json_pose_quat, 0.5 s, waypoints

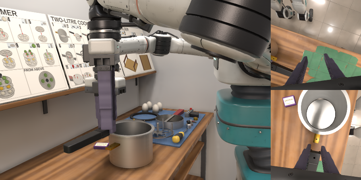R 483 95 165, -1 0 -100, -97 24 1, 33. L 380 330 269, 0 0 -100, -26 97 0, 55. Base. Camera 194 789 412, 26 -95 -16, -97 -26 -3
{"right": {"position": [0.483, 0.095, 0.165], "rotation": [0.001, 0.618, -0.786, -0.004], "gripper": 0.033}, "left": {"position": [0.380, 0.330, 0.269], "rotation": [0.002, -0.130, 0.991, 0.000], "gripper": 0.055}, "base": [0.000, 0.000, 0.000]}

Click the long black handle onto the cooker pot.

{"right": {"position": [0.412, 0.127, 0.125], "rotation": [0.002, 0.672, -0.740, -0.003], "gripper": 0.000}}
